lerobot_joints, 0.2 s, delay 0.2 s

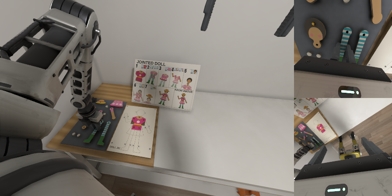R joints 150 -1 -125 62 -24 98 -132, 404 4 1285, 0 0 -100, 0 -100 0, 110. L joints 115 22 147 113 86 22 -103, 268 448 804, 0 0 -100, 28 -96 0, 17. Torso joints 428. Base. Head 29 41. Camera 114 41 1310, 66 37 -65, 49 -87 0
{"right_j1.pos": 150.1, "right_j2.pos": -1.1, "right_j3.pos": -124.8, "right_j4.pos": 62.0, "right_j5.pos": -23.9, "right_j6.pos": 98.3, "right_j7.pos": -132.2, "right_grip.pos": 100, "left_j1.pos": 114.6, "left_j2.pos": 22.1, "left_j3.pos": 146.5, "left_j4.pos": 113.0, "left_j5.pos": 85.6, "left_j6.pos": 21.8, "left_j7.pos": -102.9, "left_grip.pos": 16, "t1.pos": 428.1, "forward.pos": 0.0, "left.pos": 0.0, "turn_left.pos": 0.0, "pan.pos": 29.2, "tilt.pos": 40.8}

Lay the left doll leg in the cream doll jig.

{"right_j1.pos": 150.1, "right_j2.pos": -1.1, "right_j3.pos": -124.8, "right_j4.pos": 61.7, "right_j5.pos": -23.8, "right_j6.pos": 98.5, "right_j7.pos": -132.3, "right_grip.pos": 100, "left_j1.pos": 115.5, "left_j2.pos": 18.2, "left_j3.pos": 143.2, "left_j4.pos": 114.7, "left_j5.pos": 85.1, "left_j6.pos": 25.7, "left_j7.pos": -101.0, "left_grip.pos": 8, "t1.pos": 426.9, "forward.pos": -0.1, "left.pos": 0.0, "turn_left.pos": 0.0, "pan.pos": 29.1, "tilt.pos": 40.8}
